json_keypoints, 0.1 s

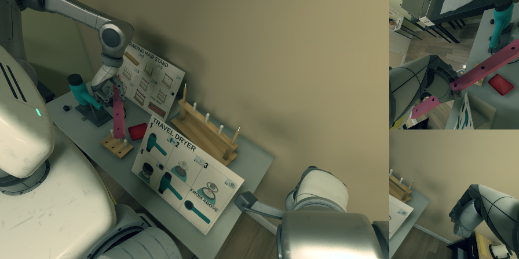R 367 -360 481, 23 -10 -97, 97 2 23, 0, tips 23 48 87, 19 51 134, 6 47 80, -10 43 71. L 354 260 320, 16 -32 -93, 84 -46 30, 24, tips 15 -29 134, 26 -69 136, 7 -70 135, -11 -47 60. Base. Camera 102 -264 861, 52 34 -78, 66 -75 11
{"right": {"points": [339.2, -348.7, 596.9, 357.1, -360.4, 478.4, 376.5, -360.1, 483.0], "thumb": [22.5, 47.9, 86.7], "index": [19.0, 51.3, 134.4], "middle": [6.4, 47.1, 80.4], "ring": [-10.5, 43.4, 71.1]}, "left": {"points": [335.4, 298.9, 431.9, 372.6, 250.3, 326.3, 335.5, 270.7, 313.2], "thumb": [15.0, -29.0, 134.4], "index": [26.5, -69.3, 135.7], "middle": [7.3, -69.7, 135.1], "ring": [-10.6, -46.5, 60.3]}, "base": [0.0, 0.0, 0.000]}

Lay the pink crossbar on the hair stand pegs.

{"right": {"points": [339.2, -348.7, 596.8, 357.0, -360.4, 478.3, 376.5, -360.1, 482.9], "thumb": [22.9, 48.1, 87.0], "index": [18.9, 51.2, 134.7], "middle": [6.3, 47.0, 80.3], "ring": [-10.6, 43.2, 71.6]}, "left": {"points": [362.6, 293.1, 462.6, 392.6, 238.2, 359.1, 370.8, 255.0, 348.1], "thumb": [17.0, -55.0, 126.2], "index": [24.2, -56.3, 131.5], "middle": [5.9, -58.1, 130.8], "ring": [-10.6, -46.6, 60.4]}}
